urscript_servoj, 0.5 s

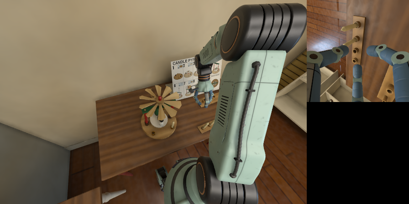R joints 27 28 103 -14 69 4, 299 -234 169, -52 -4 -85, 79 -41 -46, 36, tips 0 -26 147, 22 13 146, -23 13 146. Torso joints 284. Base. Camera 40 186 725, 55 -19 -82, -33 -94 0
servoj([0.4667, 0.4963, 1.8010, -0.2396, 1.2130, 0.0740])
rq_move(191)
set_thumb([0.000, -0.026, 0.147])
set_index([0.022, 0.013, 0.146])
set_middle([-0.023, 0.013, 0.146])
set_torso([0.284])
set_base([0.000, 0.000, 0.0000])

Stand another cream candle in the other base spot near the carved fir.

servoj([0.6215, 0.4849, 1.9732, -0.3207, 1.0683, 0.0619])
set_thumb([0.000, -0.026, 0.146])
set_index([0.023, 0.013, 0.146])
set_base([0.000, 0.000, -0.0001])
